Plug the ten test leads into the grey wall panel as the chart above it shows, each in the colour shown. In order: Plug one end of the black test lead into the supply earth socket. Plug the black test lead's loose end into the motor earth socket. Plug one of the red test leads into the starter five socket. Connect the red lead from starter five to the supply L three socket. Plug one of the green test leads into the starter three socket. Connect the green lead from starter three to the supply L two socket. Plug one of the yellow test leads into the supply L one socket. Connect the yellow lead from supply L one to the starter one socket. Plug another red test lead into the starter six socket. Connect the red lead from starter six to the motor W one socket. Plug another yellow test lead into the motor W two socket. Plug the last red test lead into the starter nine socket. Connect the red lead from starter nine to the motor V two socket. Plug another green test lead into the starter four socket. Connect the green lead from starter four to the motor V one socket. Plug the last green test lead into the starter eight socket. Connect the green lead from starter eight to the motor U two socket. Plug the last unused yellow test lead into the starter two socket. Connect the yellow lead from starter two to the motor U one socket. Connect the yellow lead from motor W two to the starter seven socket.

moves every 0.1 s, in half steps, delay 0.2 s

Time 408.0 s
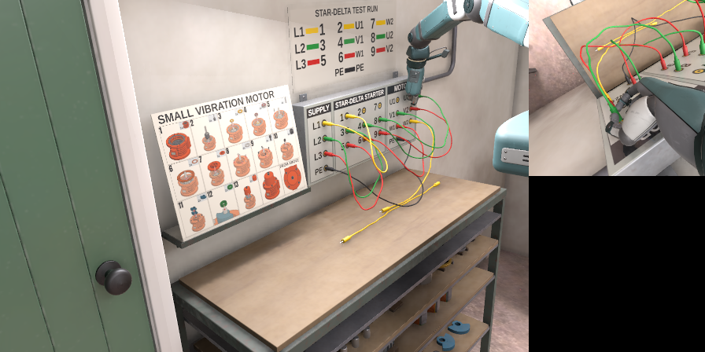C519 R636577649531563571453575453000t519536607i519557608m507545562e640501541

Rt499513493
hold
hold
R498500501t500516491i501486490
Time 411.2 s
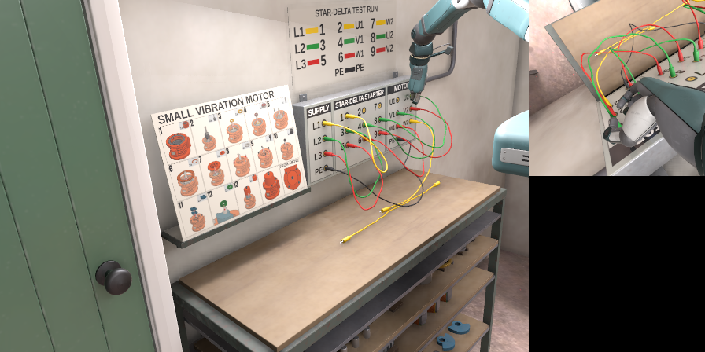C519 R640573639533563571452575455013t517527606i517567607m506544575e642483532

R445506400503542519500t500501500i500499500m500500499
R433508403502544521500t500507497i501493497m500500498
R431506404502544523500t500499500i500500501m500500501
R431504404502542523500t501504499i501495499m500500499
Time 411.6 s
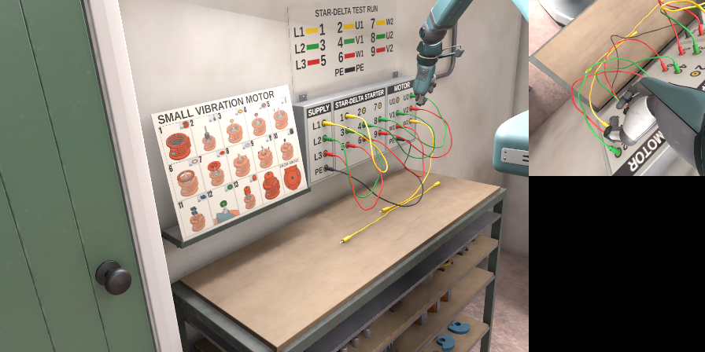C519 R633573616543565563433570473009t517530606i518565607m506543574e639468519

R431506404501542525500t500497502i499503502m500500501
R431506404499540527500
R430504406499540527500i499503501
R430504406498540529500
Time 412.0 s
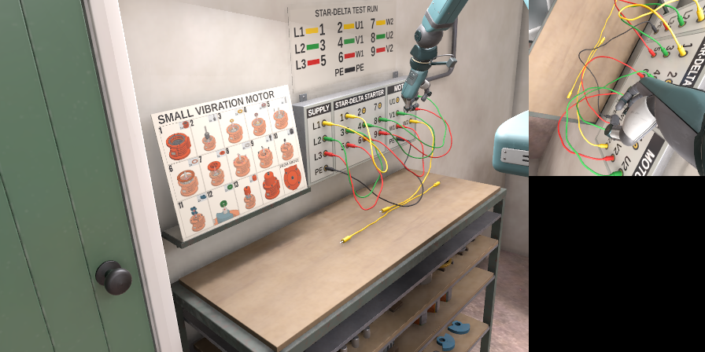C519 R620574596548572550417556498007t518531606i518563607m506543573e635460508

R431504404496538528500
R431504404494536529500
R431504404494536529500
R433504405493536531500
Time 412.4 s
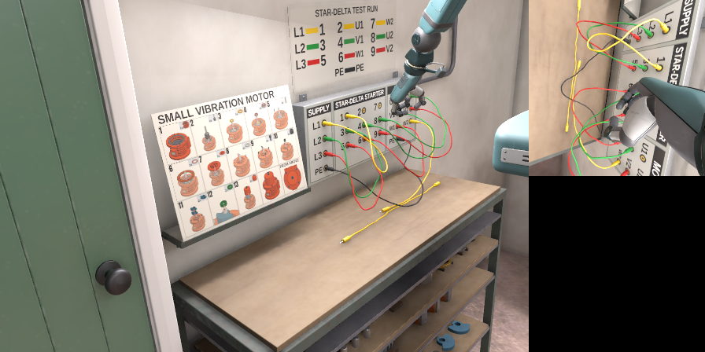C519 R606575576544582535410539522009t518530606i517565608m506543574e633455497

R433504403491534533500
R433506403489532532500
R433510405487530532500
R430518408485528531500
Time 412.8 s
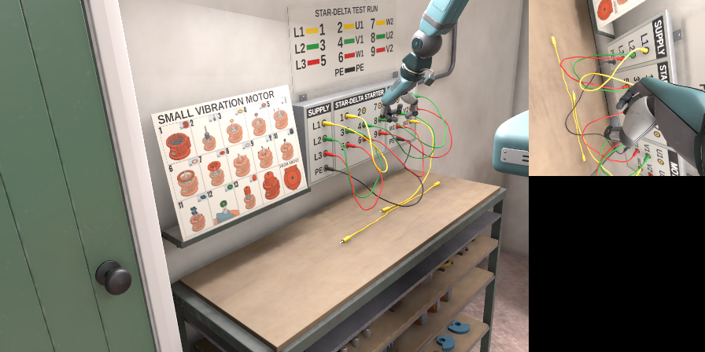C519 R592577555532593521412520543009t517530606i517565608m506543574e632451488

R431530411483526531500
R431548419483524531500
R434564430484522529500
R437580443483520524500
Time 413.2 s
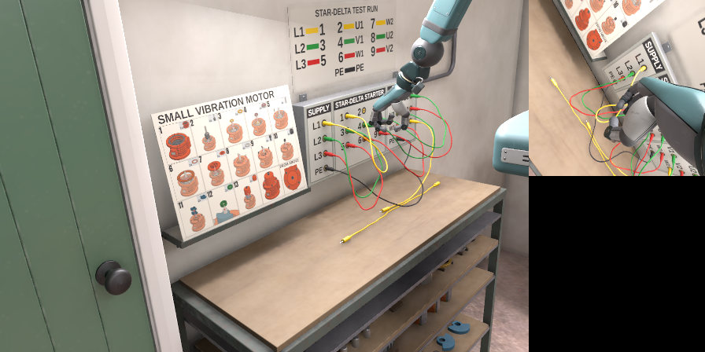C519 R578581536513599507419507559009t517529606i517565608m506543574e626452486

R442592455484516520500
R447602467487514517500
R453608475489512516500
R457610482490510512500
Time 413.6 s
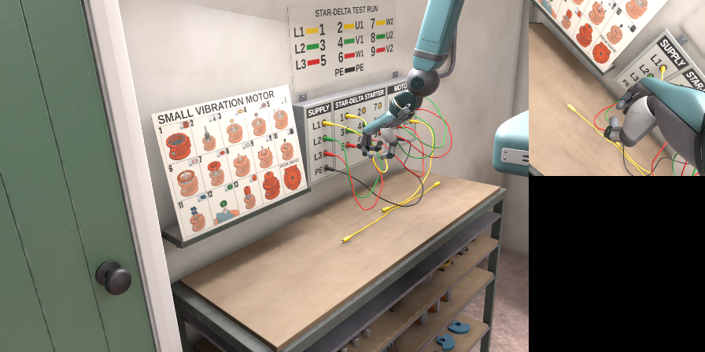C519 R565599525497600495428501569009t517529606i517565608m506543574e608464495

R460612487491510510500
R460612489491510510500
R461610489493508511500
R469592491493508509500
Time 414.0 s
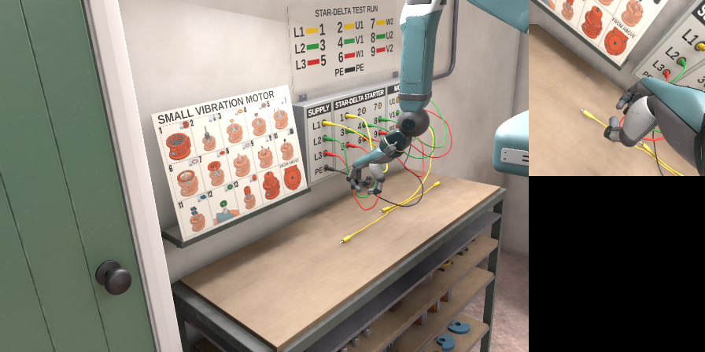C519 R556622521488599488433501574009t517529606i517565608m506543574e590485504

R477570494496506507500
R485548496496504505500
R490532497497504503500
R494516500
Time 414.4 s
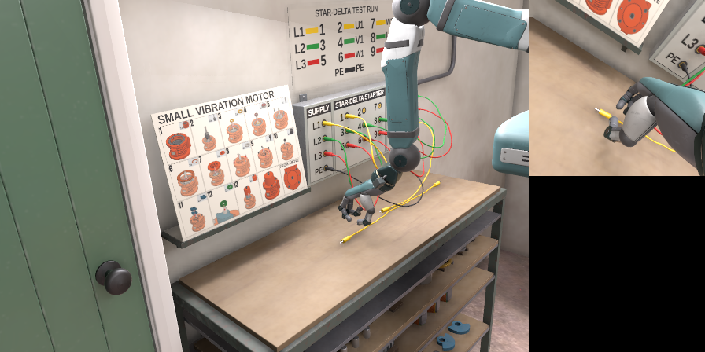C519 R550639519482597484437501578009t517529606i517565608m506543574e582502506

hold
hold
hold
R492520514501502502500
